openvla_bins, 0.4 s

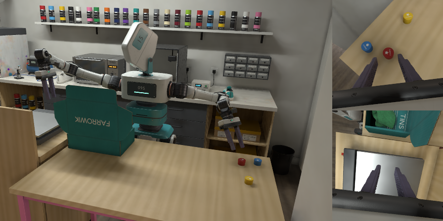R -707 -86 1645, 10 95 28, -26 30 -92, 40. L 406 206 1519, 27 94 -23, -87 13 -48, 59. Base. Camera 747, 4 -95 -32

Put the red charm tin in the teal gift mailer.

128 128 128 128 128 128 80 132 152 124 128 128 128 117 128 128 128
